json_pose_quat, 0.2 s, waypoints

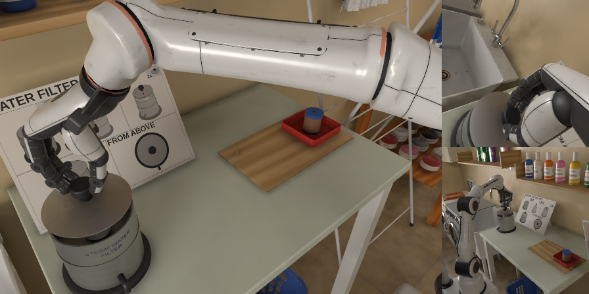R 599 382 224, 0 -1 -100, 83 55 0, 31, tips 21 40 176, 34 91 178, 9 92 177, -14 60 79, -31 60 72. Camera 119 478 630, 60 -51 -62, -65 -76 -1
{"arm": {"position": [0.599, 0.382, 0.224], "rotation": [0.002, 0.474, 0.881, -0.003], "gripper": 0.031, "thumb": [0.021, 0.040, 0.176], "index": [0.034, 0.091, 0.178], "middle": [0.009, 0.092, 0.177], "ring": [-0.014, 0.060, 0.079], "little": [-0.031, 0.060, 0.072]}}

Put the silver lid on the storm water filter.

{"arm": {"position": [0.599, 0.382, 0.217], "rotation": [0.003, 0.475, 0.880, -0.001], "gripper": 0.016, "thumb": [0.024, 0.066, 0.168], "index": [0.032, 0.077, 0.174], "middle": [0.008, 0.079, 0.173]}}
